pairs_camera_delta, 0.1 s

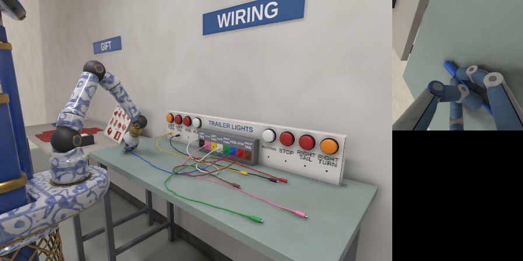R -412 111 1404, -47 62 63, 54 76 -35, 13, tips 0 26 111, 9 2 144, -8 1 144. Base. Camera 426, -1 -98 -22

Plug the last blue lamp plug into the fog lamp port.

position x=+0 y=+0 z=+0 grip=-1 thumb thumb_x=+0 thumb_y=+0 thumb_z=+0 index index_x=-17 index_y=-1 index_z=-9 middle middle_x=+17 middle_y=-1 middle_z=-9 | base forward=+0 left=+0 turn_left=+0.0
